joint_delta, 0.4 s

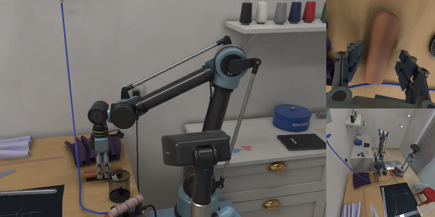R joints -74 -11 118 -1 90 -15, 366 382 843, 0 0 -100, -100 1 0, 76. Camera -948 436 1636, 90 -21 -37, -22 -97 1

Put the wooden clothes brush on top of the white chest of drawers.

R500517536500500500500
